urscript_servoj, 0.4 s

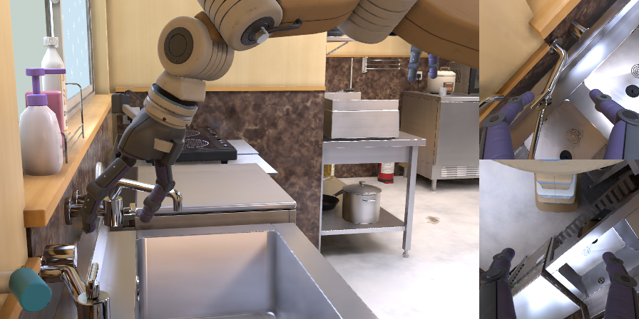R joints 153 -19 -106 71 -74 67 91, 282 37 1208, 0 0 -100, 0 100 0, 126, tips 0 -74 146, 0 74 147. L joints 118 38 118 44 61 21 -91, 457 710 1042, 43 14 -89, 3 -99 -14, 81, tips 0 53 146, 0 -45 146. Torso joints 522. Camera -36 1153 1250, 56 -81 -20, -82 -57 1
servoj([2.6690, -0.3277, -1.8474, 1.2398, -1.2899, 1.1706, 1.5907]) # right
rq_move(0) # right
set_thumb([0.000, -0.074, 0.146]) # right
set_index([0.000, 0.074, 0.147]) # right
servoj([2.0665, 0.6668, 2.0523, 0.7726, 1.0645, 0.3663, -1.5889]) # left
rq_move(91) # left
set_thumb([0.000, 0.053, 0.146]) # left
set_index([0.000, -0.045, 0.146]) # left
set_torso([0.522])

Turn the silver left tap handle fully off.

servoj([2.6696, -0.3307, -1.8477, 1.2366, -1.2890, 1.1711, 1.5915]) # right
servoj([2.1935, 0.4349, 1.7992, 1.2037, 1.1937, 0.2211, -1.7143]) # left
rq_move(74) # left
set_thumb([0.000, 0.054, 0.146]) # left
set_index([0.000, -0.052, 0.147]) # left
